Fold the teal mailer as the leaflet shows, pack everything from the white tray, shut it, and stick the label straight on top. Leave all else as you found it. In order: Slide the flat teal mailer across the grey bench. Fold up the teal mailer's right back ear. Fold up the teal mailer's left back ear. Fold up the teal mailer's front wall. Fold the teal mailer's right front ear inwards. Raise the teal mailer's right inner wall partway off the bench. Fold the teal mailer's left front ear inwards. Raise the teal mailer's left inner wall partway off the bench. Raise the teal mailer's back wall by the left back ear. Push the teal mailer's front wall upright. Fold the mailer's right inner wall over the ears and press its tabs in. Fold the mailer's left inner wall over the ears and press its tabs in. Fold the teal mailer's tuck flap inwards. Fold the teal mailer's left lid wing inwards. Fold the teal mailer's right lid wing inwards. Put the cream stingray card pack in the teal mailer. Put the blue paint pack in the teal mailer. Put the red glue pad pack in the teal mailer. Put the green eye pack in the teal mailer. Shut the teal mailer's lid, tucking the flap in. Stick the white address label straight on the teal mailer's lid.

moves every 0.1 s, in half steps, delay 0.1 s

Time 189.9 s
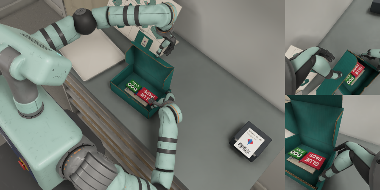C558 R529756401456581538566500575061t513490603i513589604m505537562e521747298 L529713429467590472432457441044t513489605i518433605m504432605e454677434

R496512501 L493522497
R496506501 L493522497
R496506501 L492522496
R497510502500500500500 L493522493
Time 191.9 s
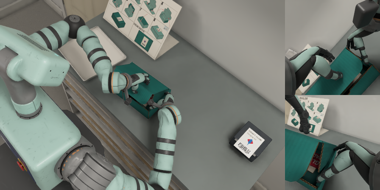C558 R528759402456581539566499575063t515487603i514590603m505537562e519747298 L509741407521596518427528437046t513491605i518432605m504432605e441695446

Rt487507500i496484503 L502526503523500474500t500497499
Rt487508501 L503526505523500474500e498550487
L505526507525498473500t501495500e491560484
Rt487509501 L505526507524498476500e489560484
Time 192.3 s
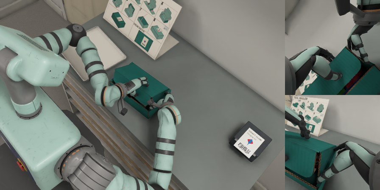C558 R528759402456581540566499575063t514487602i513589603m505537562e519748298 L509746407540585534436552444045t512490604i518432605m504432605e441704444

L503516505516500484500e493536490
Rt487510501 Lt501496501e498512497
Rt487510501 L506502505
Rt487511501 Lt501495500
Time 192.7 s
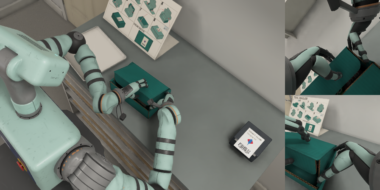C558 R528759402456581540566499575063t514487603i513589603m505537562e519748298 L509748407548578540441563449046t512491604i518432605m504432605e440713442

Lt502495500
Lt502495500
Rt486512501
L502506503503498498500
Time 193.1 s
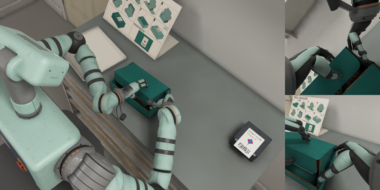C558 R528759402456581539566500575063t514487603i513589603m505537562e519747298 L509748407548578541441563449044t512489604i518432605m504432605e440712442

Rt486513501 L497516500509500491500t503496500e489534491
Rt487513502 L494522495509500491500t503496500e483544490
L493520493503500500500e486534490
Rt488513502 L491516491494500512500t502498500e484526494
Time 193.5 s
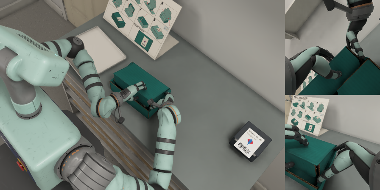C558 R528759402456581539566500575062t513488603i513589603m505537562e519747298 L508751406552574543444567452042t513487604i518432605m504432605e437718440

Rt488513502 L490510490485500520500e486520498
Rt488513502 L490506490480498524500t502500500e490512500
Rt488513502 L489504488480498527500t500502500
Rt488514502 L488506486480500527500t499503500i500503500m500502500
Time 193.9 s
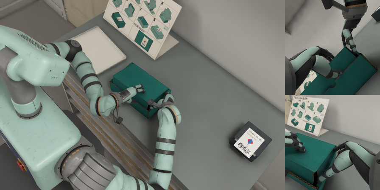C558 R528759402456581540566499575062t513488603i513589604m505537562e519747298 L505753403540585534435552444043t514486604i518430605m504430605e435723439

Ri498485503 L488514486478500525500i500504500
R497510500 L490518490478500525500t499502500i500505500m500504500e501500502
R497494500 L495522493480500527500m500505500
R506472491t488514502 L499520498482500523500t499501500
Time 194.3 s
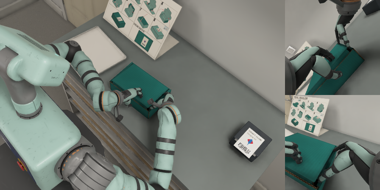C558 R528758402456581539566500575058t511490603i512585605m505537562e520747298 L502757400522596519427529438045t513488604i518432606m503430605e434724439

R524444476500500500500t492510501e524478488 L500508500484500519500i500500499m500504500
R527438472t503497500i501508499 L500500500489500512500i500499500
R513464484t510490499i502513498 L497498500495500506500i500498500
Rt510489498i502512497
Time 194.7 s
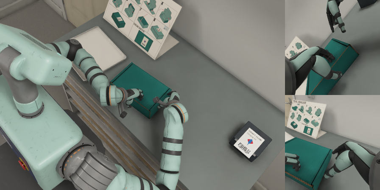C558 R533748398456581539566500575046t504499605i511580606m505537562e524743296 L502759399510599509425514436043t513489604i518433605m503433605e434723440

L497498500
Rt503496499 L498494501m500502499
L498492501
Ri500504499 L497492500m500499500
